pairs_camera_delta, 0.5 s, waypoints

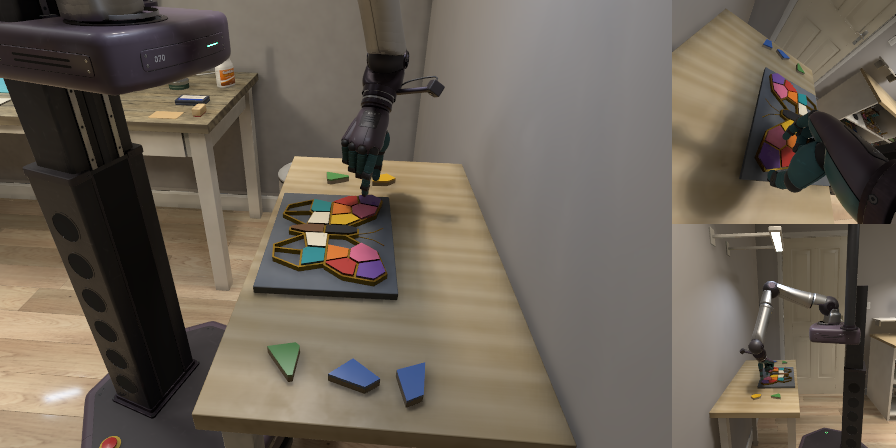R 68 -82 829, -2 84 54, -37 50 -79, 36, tips 15 12 124, 15 81 125, 6 44 72, -10 41 63, -22 40 57. Base. Camera 444, 2 -84 -54

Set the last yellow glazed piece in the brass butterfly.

position x=+36 y=-47 z=+119 rotation rx=+0.2 ry=-26.1 rz=-17.0 grip=-1 thumb thumb_x=+0 thumb_y=+0 thumb_z=+0 index index_x=+0 index_y=+0 index_z=+0 middle middle_x=+1 middle_y=-1 middle_z=+2 ring ring_x=+0 ring_y=-1 ring_z=+3 little little_x=+1 little_y=+0 little_z=+2 | base forward=+0 left=+0 turn_left=+0.0
